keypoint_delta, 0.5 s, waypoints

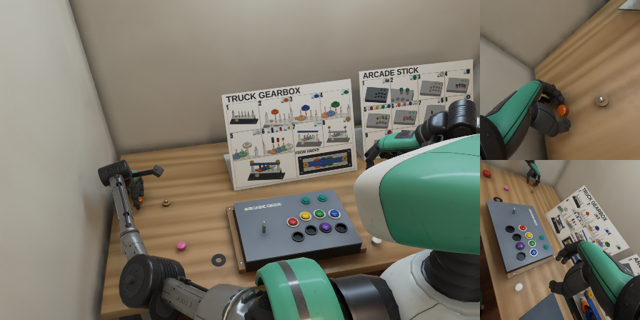R 341 584 653, 0 100 0, -74 0 67, 45, tips 15 17 124, 24 76 126, 6 77 125, -10 40 66, -21 39 60. L -329 771 770, -1 100 -1, 18 -1 -98, 41, tips 15 -19 125, 23 -74 125, 6 -75 126, -10 -40 66, -21 -39 59. Base. Camera 789, -1 63 78, 100 2 0

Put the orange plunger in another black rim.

R500500500504500497497500503t500500500i500500500r500500500l500500500 L500505500500501497499500506t500500500i500500500m500500500r500500500l500500499
